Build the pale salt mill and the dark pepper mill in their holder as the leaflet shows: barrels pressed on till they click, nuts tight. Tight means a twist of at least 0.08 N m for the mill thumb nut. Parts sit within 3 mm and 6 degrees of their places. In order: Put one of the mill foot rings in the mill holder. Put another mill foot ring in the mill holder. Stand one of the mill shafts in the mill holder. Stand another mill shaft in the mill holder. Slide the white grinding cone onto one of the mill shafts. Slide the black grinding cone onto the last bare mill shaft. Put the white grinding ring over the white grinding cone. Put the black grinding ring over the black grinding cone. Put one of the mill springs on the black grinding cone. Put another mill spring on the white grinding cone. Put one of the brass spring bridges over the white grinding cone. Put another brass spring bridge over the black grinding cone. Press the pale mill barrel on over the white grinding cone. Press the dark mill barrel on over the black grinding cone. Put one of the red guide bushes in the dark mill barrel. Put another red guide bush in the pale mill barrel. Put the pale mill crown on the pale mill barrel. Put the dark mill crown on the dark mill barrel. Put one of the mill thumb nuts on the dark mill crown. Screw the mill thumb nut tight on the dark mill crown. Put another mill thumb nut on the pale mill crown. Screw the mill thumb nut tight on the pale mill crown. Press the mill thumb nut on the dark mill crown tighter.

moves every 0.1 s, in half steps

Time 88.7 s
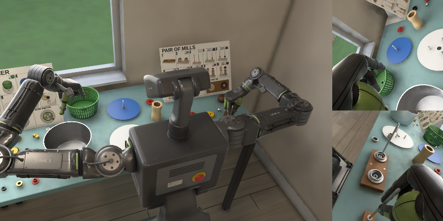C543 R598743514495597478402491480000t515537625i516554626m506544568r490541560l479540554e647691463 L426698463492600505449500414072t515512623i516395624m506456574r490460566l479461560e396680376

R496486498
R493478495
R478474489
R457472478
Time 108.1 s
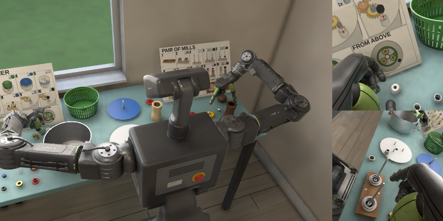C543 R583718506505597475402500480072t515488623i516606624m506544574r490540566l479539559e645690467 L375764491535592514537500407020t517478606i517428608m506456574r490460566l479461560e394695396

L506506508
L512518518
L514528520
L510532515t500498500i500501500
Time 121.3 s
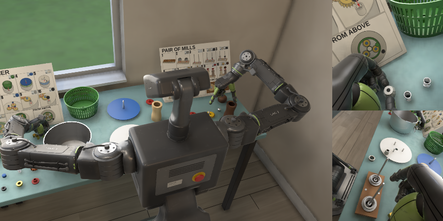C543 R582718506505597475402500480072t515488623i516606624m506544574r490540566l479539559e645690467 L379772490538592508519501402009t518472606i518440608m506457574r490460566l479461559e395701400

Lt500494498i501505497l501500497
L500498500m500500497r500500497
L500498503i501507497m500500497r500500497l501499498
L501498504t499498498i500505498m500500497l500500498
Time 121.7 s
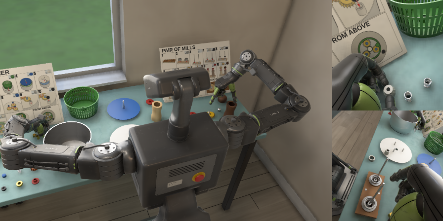C543 R583718506505597475402500480072t515488623i516606624m506544574r490540566l479539559e645690467 L379772491538592508519501402007t518470607i518439608m506456570r490460562l479460556e395701400

L500498503t499499498m500500497r500500497l500500498
L500498503m500500497r500499498l500499498
L500498503t500499499
L500498503r500498500
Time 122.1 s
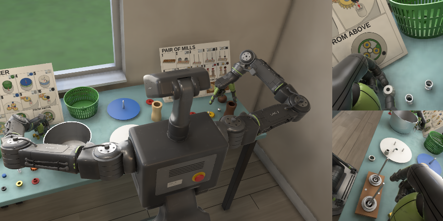C543 R582718506505597475402500480072t515488623i516606624m506544574r490540566l479539559e645690467 L379772492538592508519501402008t518471606i518439608m506456567r490459559l479459554e395701401

L501498502
L501498502
hold
hold
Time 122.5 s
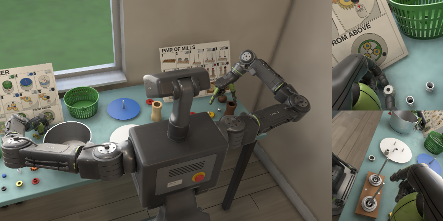C543 R582718506505597475402500480072t515488623i516606624m506544574r490540566l479539559e645690467 L379772492538592508519501402008t518471607i518440608m506456566r490458559l479459553e395701402

hold
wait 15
L502492499
L503482497
L509464498500502500500
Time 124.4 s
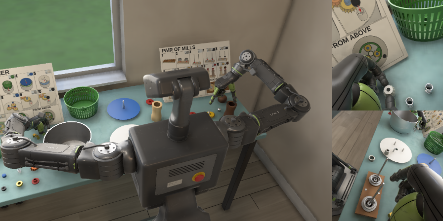C543 R582718506505597475402500480072t515488623i516606624m506544574r490540566l479539559e645690467 L379769492538592508519501402008t518471607i518440608m506456566r490458559l479459553e395700401

L517444499500504500500
L528422500501506502500
L540406499500508500500
Re498500501 L553398498500508500500t499497498e497456474
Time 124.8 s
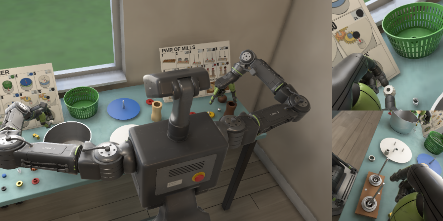C543 R582718506505597475402500480072t515488623i516606624m506544574r490540566l479539559e645690467 L386752492538592506514501401008t518471607i518440608m506456566r490458559l479459553e394694396

L561400499500510500500i501505498m500499499r500500499e498460478
L577410500500510500500t499496497i501506497m500499498r499500498l500500499e499470483
L587424499499510498500t499496497i501507497r499499497l500500498e501472489
L600444499499510498500t499495497m500499498e501482494
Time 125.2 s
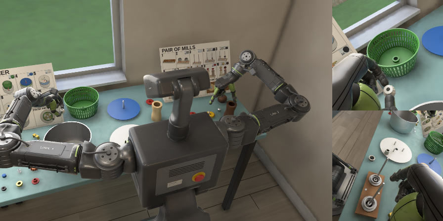C543 R583718506505597475402500480072t515488623i516606624m506544574r490540566l479539559e645690467 L404734492538593503507501400007t518470607i518439609m506455565r490458557l478459552e394686392

L610460499500510500500l500499499e501486502
L615474499500510500500i502508496e501484504
L620484498499510498500m500500499e502486519
L621492500500510497500e503486526
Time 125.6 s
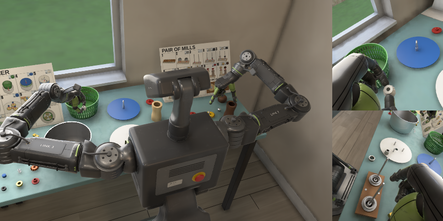C543 R583718506505597475402500480072t515488623i516606624m506544574r490540566l479539559e645690467 L429730492537593500500500400008t517469607i519439609m506455563r490457557l478458551e394683393

L621498500502510499500e505486535
L622498499500510500500t500497497i501507496r500500499l500500499e507480543
L620496498500510500500i500507497e511480555
L620498498502510499500i501507496e515476560
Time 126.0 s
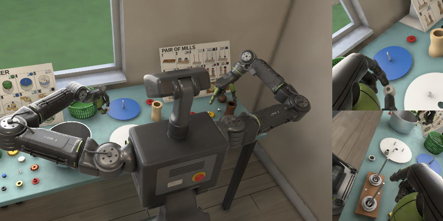C543 R583718506505597475402500480072t515488623i516606624m506544574r490540566l479539559e645690467 L455730493537593497492500400008t517469607i518439609m506455563r490457556l478458551e396679403

L621498497502510499500i501507497
L621498497500510500500t499498498i501506497
L620496498499510498500t499499498i500505497m500500501r500500501l501501501
L620496498499508498500m500501502r500500502l501501502e545478587
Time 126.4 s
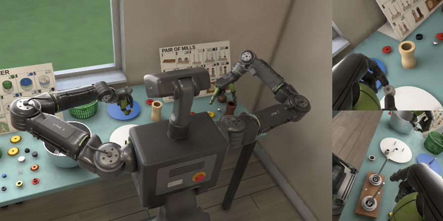C543 R583718506505597475402500480072t515488623i516606624m506544574r490540566l479539559e645690467 L482730493537593494485499401008t517470607i518439609m506455563r490457556l478458551e401674420

L620494498502508499500m500501503r500501503e553478588
L621492497502510499500i501505498l501501502e563482588
L621492497502510499500e569486586
L620490498502508499500e579488582
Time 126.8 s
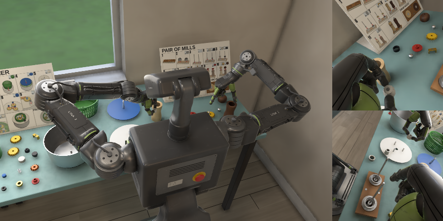C543 R583718506505597475402500480072t515488623i516606624m506544574r490540566l479539559e645690467 L509729493536593492477500403008t517470606i518439609m506456566r490458559l479460553e415670439

L617490498502508499500e584490576
L616492497500510500500e589494569
L613490496500510500500e592492559
L597492496502508499500
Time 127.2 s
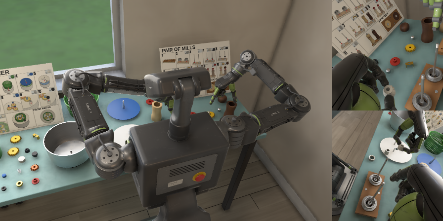C543 R583718506505597475402500480072t515488623i516606624m506544574r490540566l479539559e645690467 L534728494535593489471499404008t517470606i518439609m506456566r490458559l479460553e434668455

L579494496502506499500t500498499i501506497m500500501
L550498495t500499499i501505498
L527498496
L510498497
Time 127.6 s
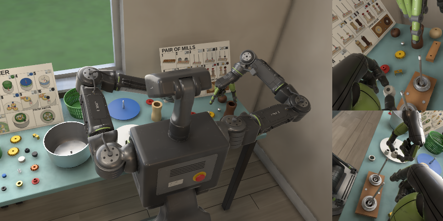C543 R583718506505597475402500480072t515488623i516606624m506544574r490540566l479539559e645690467 L544728493535593488469500405008t517470607i518439609m506456567r490458559l479460553e444668460

hold
hold
hold
hold
hold
L497498497
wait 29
L499498496
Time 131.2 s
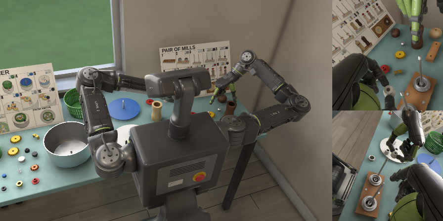C543 R583718506505597475402500480072t515488623i516606624m506544574r490540566l479539559e645690467 L544728493535593488469500405008t517471607i518440609m506456567r490458559l479460553e444668461

L503500495
L507500492
L509500492
L510498490
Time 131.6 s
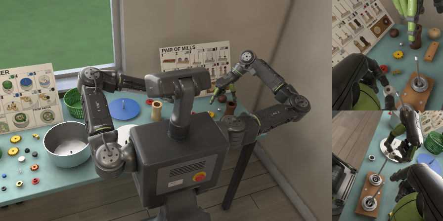C543 R583718506505597475402500480072t515488623i516606624m506544574r490540566l479539559e645690467 L546728492535593488469500405008t517471607i518440609m506456567r490458559l479460553e446668461

L508498491
L508500491
L509500492
L508500494
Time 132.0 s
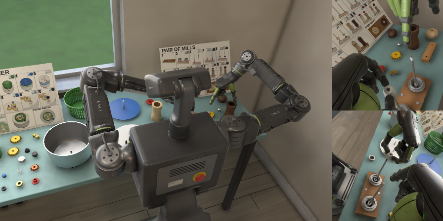C543 R583718506505597475402500480072t515488623i516606624m506544574r490540566l479539559e645690467 L548728491535593488469500405008t517471607i518440609m506456567r490458559l479460553e448669462

L503504495
L499508496
L497510497e504502502
L499508498e504500502
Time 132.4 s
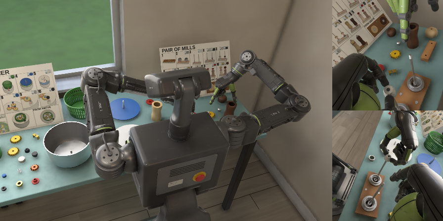C543 R583718506505597475402500480072t515488623i516606624m506544574r490540566l479539559e645690467 L548730491535593488469500405008t517471607i518440609m506456567r490458559l479460553e448669462

hold
hold
hold
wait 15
L499510496
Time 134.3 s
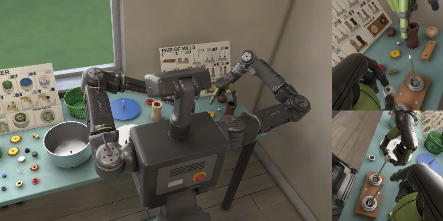C543 R583718506505597475402500480072t515488623i516606624m506544574r490540566l479539559e645690467 L548731491535593488469500405008t517471607i518440609m506456567r490458559l479460553e448669462

L498526494
L496546495
L496564495
L498576494e507554512
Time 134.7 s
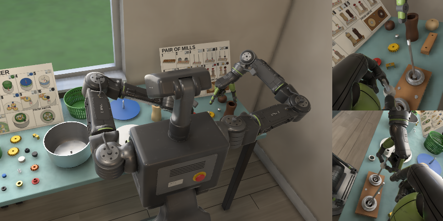C543 R583718506505597475402500480072t515488623i516606624m506544574r490540566l479539559e645690467 L548743490535593488469500405008t517471607i518440609m506456567r490458559l479460553e448677464

L497582493e506560511
L498580494e506562508
L498572494e505560506
L498554494e504548502
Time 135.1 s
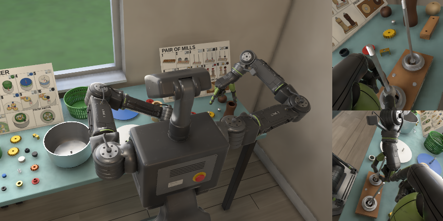C543 R583718506505597475402500480072t515488623i516606624m506544574r490540566l479539559e645690468 L548759490536593488469500405008t517471607i518440609m506456567r490458559l479460553e449690466

L497534497t501498499i501505497e503530500
Re500504500 L499522498t501499499e504518502
L499510498i500504498e503510500
Re500506500 Lt500500499i500501500e503502500
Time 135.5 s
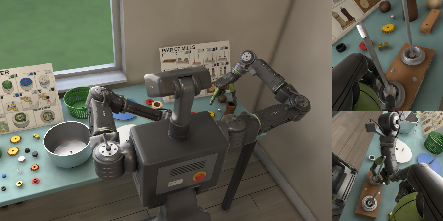C543 R583718506505597475402500480072t515488623i516606624m506544574r490540566l479539559e645689467 L548764490536593488469500405008t518471607i518440608m506456567r490458559l479460553e450695466

Lt499501500i500499501
Lt499503500i500496500
Lt499506501i500494500
Lt500503500i499493499m500500503r500500502l500500502
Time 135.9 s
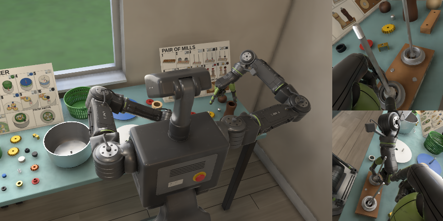C543 R583718506505597475402500480072t515488623i516606624m506544574r490540566l479539559e645690467 L548764490536593488469500405014t517475607i518435609m506456567r490458559l479460553e450694466

Lm500501505r500500503
Lt500499499m500500506r500500504
Lm500500504l500500502
Lm500500503r500500502
Lr500500502l500500502
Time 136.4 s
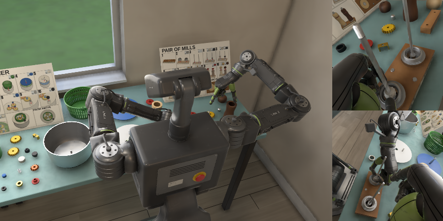C543 R583718506505597475402500480072t515488623i516606624m506544574r490540566l479539559e645690467 L547764490536593488469500405015t517475606i517432608m506457574r490459564l478460557e450694466

Ll500500502
hold
Lr500501501
hold
Lr500501501l501501501
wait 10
L494492499
L490482500
